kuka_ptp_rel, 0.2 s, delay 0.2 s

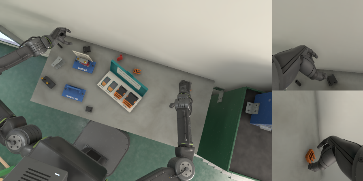R joints 68 41 -83 71 46 -35 -7, 694 -258 876, 39 -39 -83, 71 71 0, 37, tips 13 5 105, 13 74 105, 5 37 63, -8 34 56, -18 33 50. L joints 101 88 -111 108 55 -37 93, 539 426 999, 39 -43 -81, -74 -67 0, 37, tips 13 -5 105, 12 -73 106, 5 -37 63, -8 -34 55, -18 -33 50. Torso joints 731. Base. Camera 370 -91 1911, 14 7 -99, 56 -83 2

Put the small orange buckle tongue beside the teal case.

R: PTP_REL {A1 0.02, A2 -0.01, A3 -0.01, A4 -0.12, A5 0.14, A6 0.06, A7 -0.15}
R: GRIP(37.1)
L: GRIP(37.2)
